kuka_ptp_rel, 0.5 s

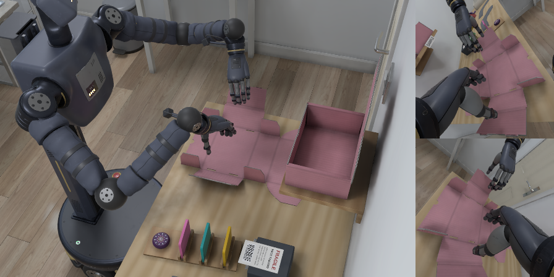R joints 58 23 -47 97 67 -81 -22, 549 -22 153, 12 -2 -99, 24 97 1, 76, tips 15 3 125, 20 92 127, 4 95 126, -12 95 122, -28 97 106. L joints 46 42 -26 98 80 -88 -42, 548 218 156, 13 1 -99, -26 97 -2, 80, tips 15 1 125, 21 -92 126, 4 -96 126, -12 -96 122, -28 -97 106. Torso joints 661. Base. Camera 931 -977 1313, -26 62 -74, 94 33 -6

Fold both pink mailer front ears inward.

R: PTP_REL {A1 -8.46, A2 9.23, A3 -2.18, A4 22.51, A5 -11.46, A6 6.45, A7 -1.97}
R: GRIP(40.1)
R: SET_thumb({thumb_x 0.1, thumb_y 16.8, thumb_z -0.3})
R: SET_index({index_x 0.6, index_y -16.7, index_z -0.1})
R: SET_middle({middle_x 0.1, middle_y -21.4, middle_z -0.2})
R: SET_ring({ring_x 0.0, ring_y -21.0, ring_z -0.1})
R: SET_little({little_x 0.8, little_y -18.0, little_z 1.7})
L: PTP_REL {A1 -17.28, A2 8.34, A3 6.14, A4 22.36, A5 -4.67, A6 13.75, A7 -5.92}
L: GRIP(43.8)
L: SET_thumb({thumb_x 0.1, thumb_y -15.0, thumb_z 0.5})
L: SET_index({index_x -0.1, index_y 20.1, index_z 0.3})
L: SET_middle({middle_x 0.1, middle_y 20.5, middle_z 0.0})
L: SET_ring({ring_x 0.1, ring_y 19.9, ring_z -0.1})
L: SET_little({little_x 0.8, little_y 19.3, little_z 1.9})
